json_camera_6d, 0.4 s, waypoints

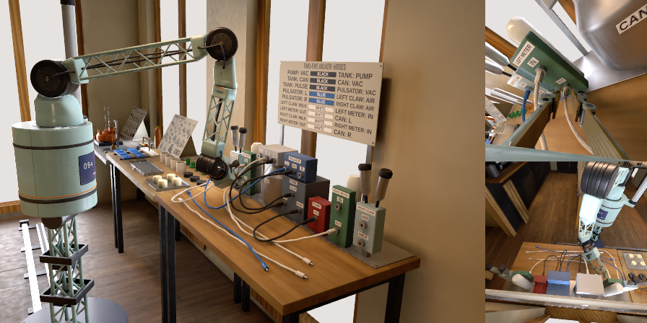R -21 97 1949, 34 25 91, 31 88 -36, 28. Base. Camera 639, 2 -97 -24
{"arm": {"position": [-0.021, 0.097, 1.949], "rotation": [0.889, -0.401, -0.223, 0.308, 0.882, -0.357], "gripper": 0.028}, "base": [0.000, 0.000, 0.000]}

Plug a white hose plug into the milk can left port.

{"arm": {"position": [-0.048, 0.002, 1.824], "rotation": [0.814, -0.435, -0.384, 0.200, 0.831, -0.519], "gripper": 0.028}, "base": [0.000, 0.000, 0.000]}
